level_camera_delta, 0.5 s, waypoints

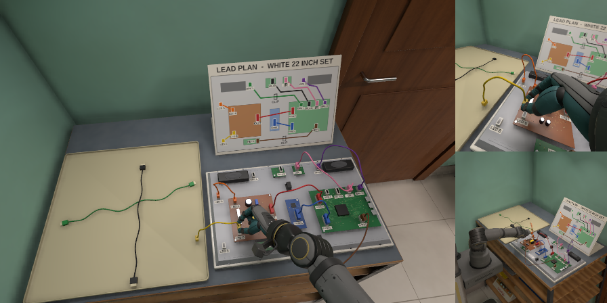R 34 666 249, -58 81 0, -5 -3 100, 2, tips 12 30 105, 14 50 106, 5 38 52. Base. Camera 1601, 0 81 59, 100 0 0

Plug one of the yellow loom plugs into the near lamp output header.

R503523501499500505498t503516494i502485494m500500500 B500500500
